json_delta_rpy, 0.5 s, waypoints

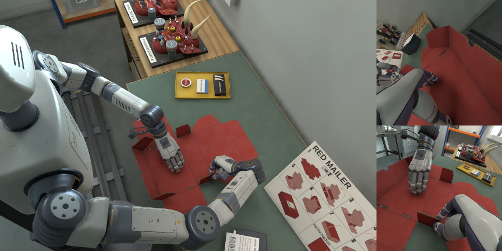R 525 -93 57, -40 -1 -91, 1 100 -1, 0, tips 15 42 122, 17 53 123, 6 44 68, -10 41 60, -21 40 54. L 392 59 15, 13 -1 -99, -9 100 -2, 96, tips 15 10 124, 21 -103 125, 4 -105 125, -13 -102 122, -29 -102 104. Camera 254 -497 1181, 20 50 -84, 93 -37 0

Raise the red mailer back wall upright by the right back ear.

{"right": {"position": {"x": -36.9, "y": 4.5, "z": 21.2}, "rotation": {"roll": -0.5, "pitch": -1.0, "yaw": -0.2}, "thumb": {"thumb_x": 5.1, "thumb_y": 33.1, "thumb_z": -19.9}, "index": {"index_x": 7.0, "index_y": -31.9, "index_z": -21.0}, "middle": {"middle_x": 0.1, "middle_y": 1.1, "middle_z": -4.7}, "ring": {"ring_x": -0.4, "ring_y": 1.4, "ring_z": -3.6}, "little": {"little_x": -0.3, "little_y": 1.4, "little_z": -2.8}}, "left": {"position": {"x": -1.3, "y": 0.7, "z": -11.0}, "rotation": {"roll": 0.8, "pitch": 0.7, "yaw": 0.1}, "grip": 0.87, "thumb": {"thumb_x": 2.2, "thumb_y": -7.1, "thumb_z": 2.1}, "index": {"index_x": -1.0, "index_y": 1.0, "index_z": 1.0}, "middle": {"middle_x": -1.0, "middle_y": -1.4, "middle_z": 0.9}, "ring": {"ring_x": 0.0, "ring_y": -0.2, "ring_z": 0.0}, "little": {"little_x": 0.1, "little_y": -0.3, "little_z": 0.3}}}
